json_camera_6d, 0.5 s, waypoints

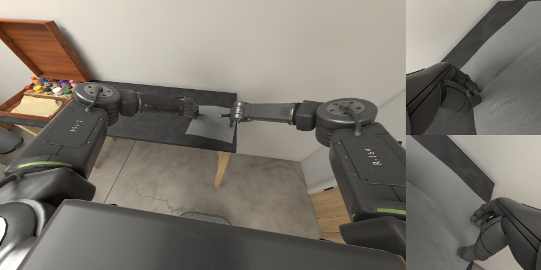R 155 -75 742, 0 57 82, 17 -81 56, 48, tips 13 9 104, 18 70 105, 4 70 105, -11 71 103, -23 72 91. L -41 -97 765, 1 54 84, -17 83 -53, 0, tips 14 -37 102, 18 -48 105, 3 -47 104, -11 -42 102, -23 -44 92. Base. Head 8 55. Camera 1425, 0 -57 -82
{"right": {"position": [0.155, -0.075, 0.742], "rotation": [-0.985, -0.143, 0.099, 0.174, -0.811, 0.559], "gripper": 0.048, "thumb": [0.013, 0.009, 0.104], "index": [0.018, 0.070, 0.105], "middle": [0.004, 0.070, 0.105], "ring": [-0.011, 0.071, 0.103], "little": [-0.023, 0.072, 0.091]}, "left": {"position": [-0.041, -0.097, 0.765], "rotation": [0.985, 0.141, -0.102, -0.173, 0.827, -0.535], "gripper": 0.000, "thumb": [0.014, -0.037, 0.102], "index": [0.018, -0.048, 0.105], "middle": [0.003, -0.047, 0.104], "ring": [-0.011, -0.042, 0.102], "little": [-0.023, -0.044, 0.092]}, "base": [0.000, 0.000, 0.000], "head": [0.141, 0.961]}

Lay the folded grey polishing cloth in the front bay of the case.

{"right": {"position": [0.155, -0.071, 0.749], "rotation": [-0.985, -0.143, 0.099, 0.174, -0.811, 0.559], "gripper": 0.048, "thumb": [0.013, 0.009, 0.105], "index": [0.018, 0.070, 0.106], "middle": [0.003, 0.070, 0.105], "ring": [-0.011, 0.071, 0.102], "little": [-0.023, 0.072, 0.091]}, "left": {"position": [-0.042, -0.094, 0.767], "rotation": [0.985, 0.142, -0.100, -0.174, 0.825, -0.539], "gripper": 0.000, "thumb": [0.015, -0.055, 0.093], "index": [0.017, -0.033, 0.099], "middle": [0.003, -0.043, 0.102], "ring": [-0.011, -0.042, 0.102], "little": [-0.023, -0.044, 0.092]}, "base": [0.000, 0.000, 0.000], "head": [0.140, 0.960]}
